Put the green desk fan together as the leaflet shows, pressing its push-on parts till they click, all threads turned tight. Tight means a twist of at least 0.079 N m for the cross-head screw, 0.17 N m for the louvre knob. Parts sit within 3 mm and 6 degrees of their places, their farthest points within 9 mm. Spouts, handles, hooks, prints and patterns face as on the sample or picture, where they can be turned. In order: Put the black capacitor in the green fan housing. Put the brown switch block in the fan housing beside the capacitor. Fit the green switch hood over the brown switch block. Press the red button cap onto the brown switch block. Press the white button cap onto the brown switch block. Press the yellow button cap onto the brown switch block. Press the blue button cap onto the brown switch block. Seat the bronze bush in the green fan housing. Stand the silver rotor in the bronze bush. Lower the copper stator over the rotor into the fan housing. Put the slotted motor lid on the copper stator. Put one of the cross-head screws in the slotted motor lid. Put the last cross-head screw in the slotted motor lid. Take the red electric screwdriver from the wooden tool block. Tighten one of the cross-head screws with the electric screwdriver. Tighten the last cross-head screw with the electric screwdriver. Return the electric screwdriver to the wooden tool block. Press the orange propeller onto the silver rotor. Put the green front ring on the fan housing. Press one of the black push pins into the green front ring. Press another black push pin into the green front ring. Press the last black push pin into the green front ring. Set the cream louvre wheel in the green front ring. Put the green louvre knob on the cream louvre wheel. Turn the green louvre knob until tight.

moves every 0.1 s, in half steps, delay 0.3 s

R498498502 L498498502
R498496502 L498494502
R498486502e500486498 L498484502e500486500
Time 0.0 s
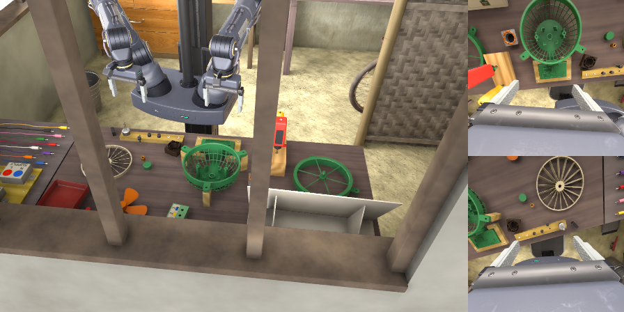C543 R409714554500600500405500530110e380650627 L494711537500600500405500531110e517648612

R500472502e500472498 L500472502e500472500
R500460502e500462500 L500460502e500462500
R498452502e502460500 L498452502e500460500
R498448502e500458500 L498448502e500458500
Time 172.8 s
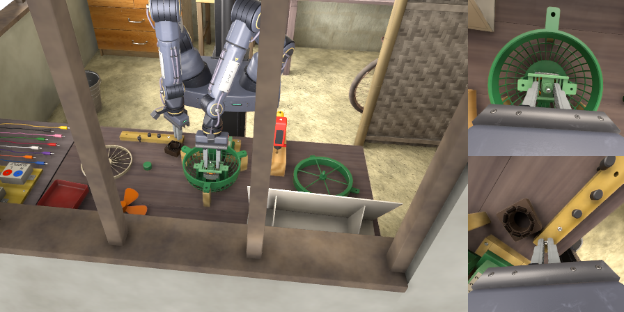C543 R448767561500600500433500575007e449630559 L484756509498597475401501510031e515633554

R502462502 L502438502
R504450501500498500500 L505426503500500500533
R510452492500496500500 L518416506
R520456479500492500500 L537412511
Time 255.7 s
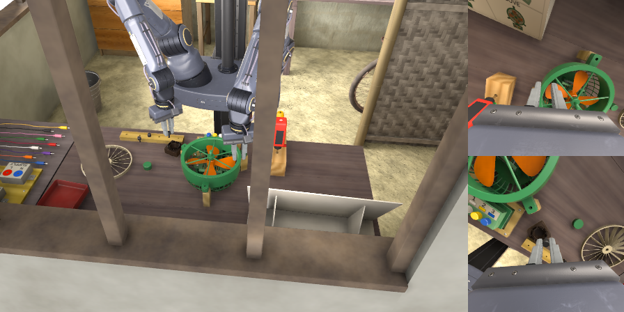C543 R446740534500600500416500446014e413624576 L513736495500600500401500485020e536627551

R550458418498530500500 L585526459
R552458417498530500500 L587526459
R550458420500530500500 L584528462
R552460415500532498500 L576530463
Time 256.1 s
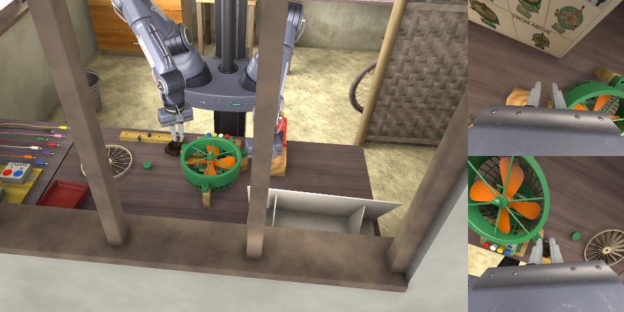C543 R456732518500600501407500464014e418626570 L529741487500600500401500485020e543631546

R552466415498532498500e546536449 L563530470
R553480413498532500500e553548444 L541526481
R552496415498530500500 L519520492
R545524425498528500500 L505510497
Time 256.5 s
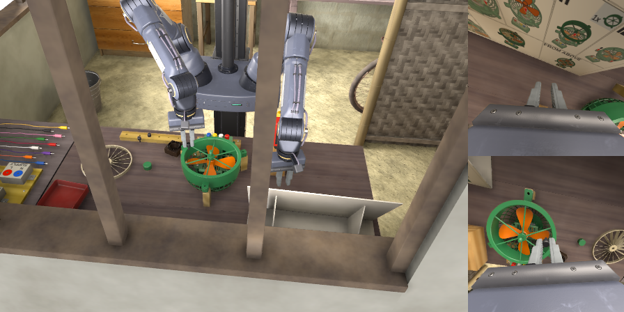C543 R467724500500600501401500487014e428630561 L547748478500600500401500485020e551639540

R535552442498522500500 L500502502
R521570463498514500500
R508576482
R501558496498502498500
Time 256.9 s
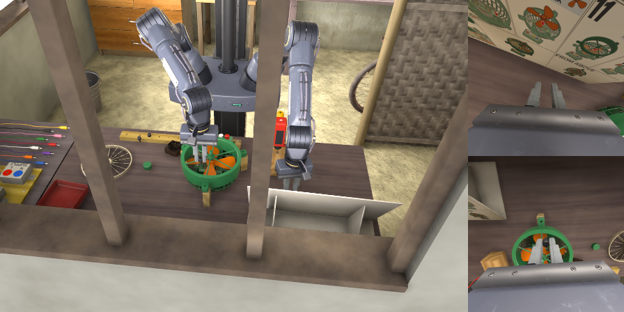C543 R478726483500600501400500508014e440642549 L551752476500600500401500485020e554643537

R498538500
R498516502
hold
hold
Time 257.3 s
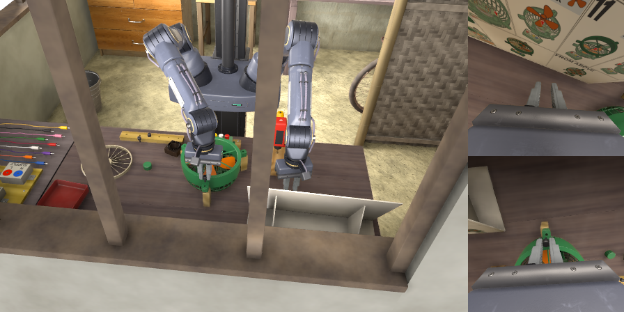C543 R480740478500600500401500513014e446652543 L551752476500600500401500485020e554643538

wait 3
R497498503 L498498502
R495498503 L497498503
hold
hold
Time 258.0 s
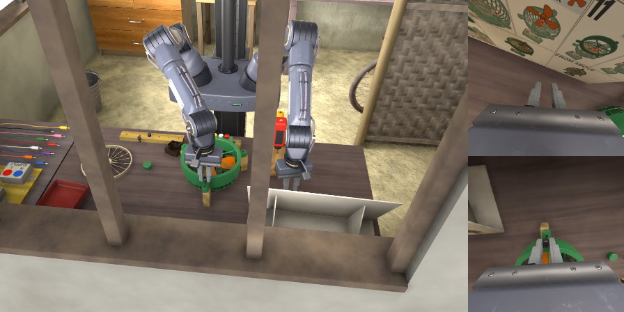C543 R480741478500600500401500513014e445653543 L551752476500600500401500485020e554643538

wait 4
R500500502
R500504502
R498506502
R498508500
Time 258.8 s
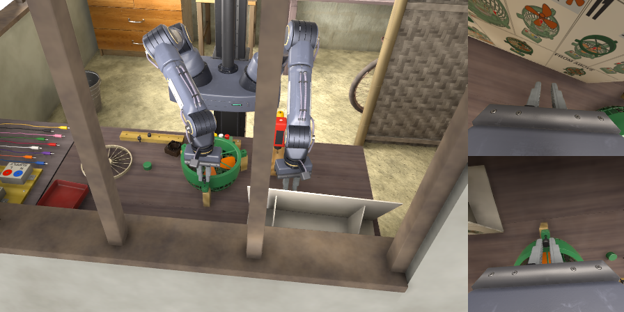C543 R479741479500600500401500513014e445652543 L551752476500600500401500485020e554643538

R498510502
R498510502
R498510502
R500510502
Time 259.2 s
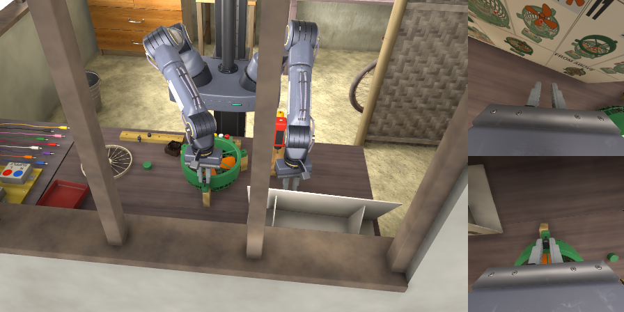C543 R479743478500600500401500513014e445653543 L551752476500600500401500485020e554643538

R500510502
R498512502
R497514503
R497514503
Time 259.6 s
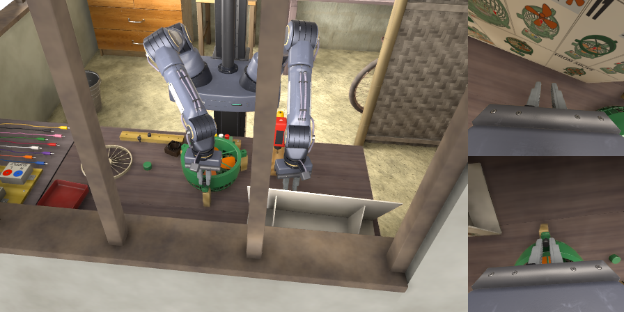C543 R480745478500600500401500513014e446654542 L551752476500600500401500485020e554643538

R497514503
R497518503
R497520503
R497520503
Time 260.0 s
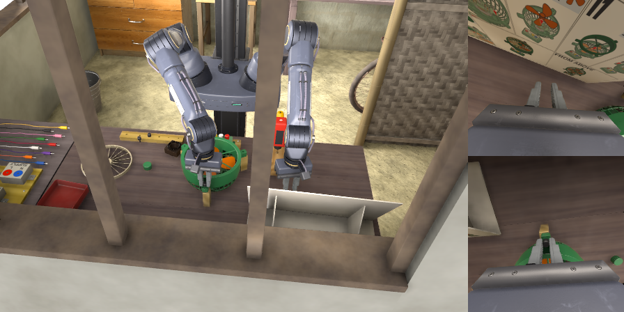C543 R480747478500600500401500513014e446655542 L551752477500600500401500485020e554643538

R497518505 L498498500
R497516505
hold
hold
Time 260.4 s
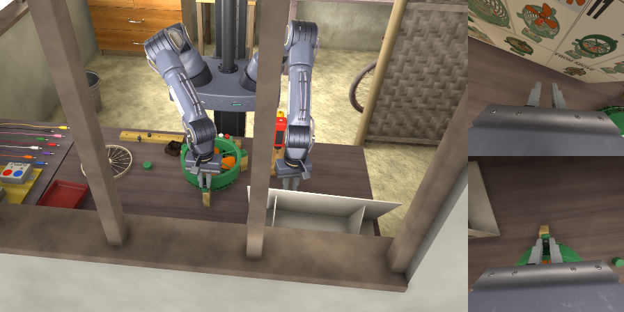C543 R480748478500600500401500513014e446656541 L551752476500600500401500485020e554643537

R497508505
R497500505500500502511
R497498505
hold
hold
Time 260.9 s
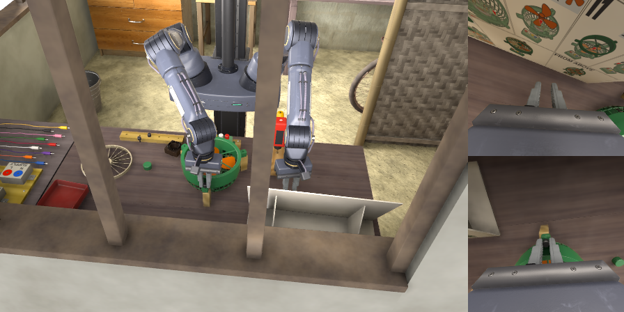C543 R480748478500600500401500513014e446656541 L550752476500600500401500485020e554643537

hold
hold
hold
R500490502
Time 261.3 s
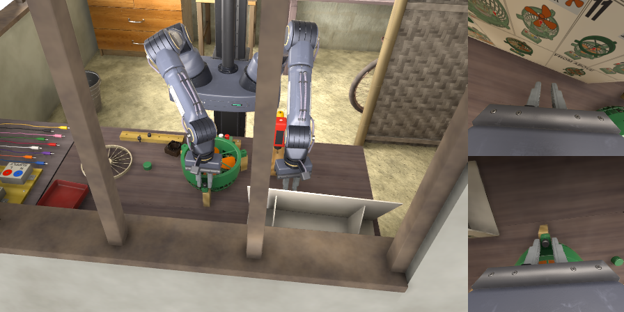C543 R479748478500600500401500513025e446656541 L550752476500600500401500485020e554643538

R500480502
R500466502
R497456505
R489450517500504500500
R478450531500508500509
